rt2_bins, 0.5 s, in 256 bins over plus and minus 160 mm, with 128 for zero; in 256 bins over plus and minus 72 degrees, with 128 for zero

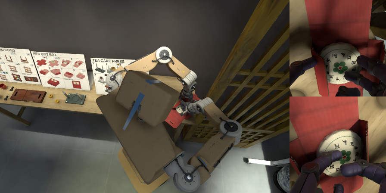R 371 48 34, 2 40 -92, 4 92 40, 0, tips 0 -1 146, 0 12 108. L 415 81 45, 1 -8 -100, 20 -98 8, 63, tips 0 38 138, 0 -41 138. Base. Camera -91 -234 1148, 23 42 -88, 82 -56 -5

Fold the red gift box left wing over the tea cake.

0 128 128 128 128 128 128 235 128 128 128 128 128 128 128 124 129 129 128 128 157 128 128 128 128 131 128 128 128 128
